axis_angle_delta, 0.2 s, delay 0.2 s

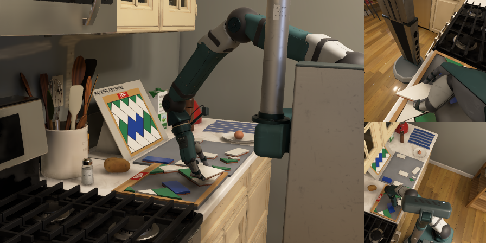R 270 422 67, 46 -42 -78, -88 -9 -47, 31, tips 14 14 124, 15 77 126, 6 44 63. Base. Camera -1211 11 540, 93 31 -20, 32 -95 3

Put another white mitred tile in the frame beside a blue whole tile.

position: -1.2 0.1 0.7; rotation: -0.22 0.52 0.82 19.4; gripper: 1.6; thumb: 0.1 1.1 -0.1; index: 0.0 -1.1 -0.2; middle: 0.0 0.0 0.0
base: 0.0 0.0 0.0
